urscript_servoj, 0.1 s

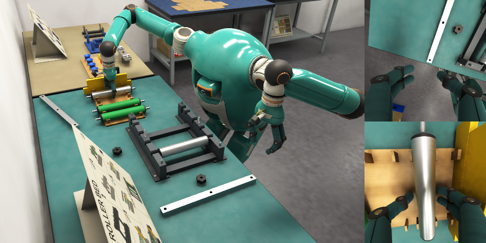R joints 105 103 -87 121 -87 80 -34, 409 -403 32, -3 -12 -99, -25 -96 13, 47, tips 0 -32 145, 12 31 146, -12 32 147. L joints 2 96 52 115 -72 113 -57, 343 437 191, 1 0 -100, 0 -100 0, 46, tips 0 33 146, 12 -30 147, -12 -30 147. Torso joints 389. Base. Camera 1018 825 765, -55 -62 -56, -76 65 2
servoj([1.8240, 1.7966, -1.5227, 2.1037, -1.5146, 1.3899, -0.5978]) # right
rq_move(161) # right
set_thumb([0.000, -0.032, 0.145]) # right
set_index([0.012, 0.031, 0.146]) # right
set_middle([-0.012, 0.032, 0.147]) # right
servoj([0.0432, 1.6772, 0.9127, 2.0069, -1.2601, 1.9714, -0.9932]) # left
rq_move(162) # left
set_thumb([0.000, 0.033, 0.146]) # left
set_index([0.012, -0.030, 0.147]) # left
set_middle([-0.012, -0.030, 0.147]) # left
set_torso([0.389])
set_base([0.000, 0.000, 0.0000])

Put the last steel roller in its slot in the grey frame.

rq_move(179) # right
set_thumb([0.000, -0.027, 0.145]) # right
set_index([0.012, 0.026, 0.147]) # right
set_middle([-0.012, 0.027, 0.147]) # right
set_thumb([0.000, 0.032, 0.146]) # left
set_index([0.012, -0.031, 0.147]) # left
set_middle([-0.012, -0.031, 0.147]) # left
set_base([0.000, 0.000, -0.0002])
